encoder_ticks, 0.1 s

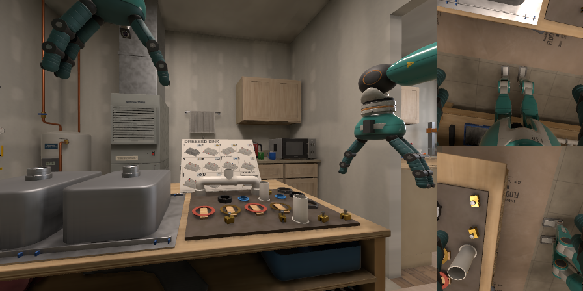R joints 97 97 -86 87 -74 86 5, 445 -506 159, 1 0 -100, -100 -8 -1, 126, tips 0 -75 146, 12 74 147, -12 74 147. L joints 122 45 -66 77 -69 110 -26, 468 71 349, 0 0 -100, 0 -100 0, 126, tips 0 75 145, 12 -74 147, -12 -74 147. Torso joints 468. Base. Head -16 0. Camera 194 -24 231, 96 -27 0, -27 -96 0
3149,3155,1069,3042,1206,3024,2110,126,0,-75,146,12,74,147,-12,74,147,3431,2565,1292,2924,1268,3302,1756,126,0,75,145,12,-74,147,-12,-74,147,468,0,0,2048,1870,2049

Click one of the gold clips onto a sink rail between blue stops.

3147,3149,1069,3035,1205,3023,2109,126,0,-74,146,12,73,147,-12,73,147,3431,2565,1292,2924,1268,3302,1755,126,0,75,145,12,-74,147,-12,-74,147,468,0,0,2048,1870,2049
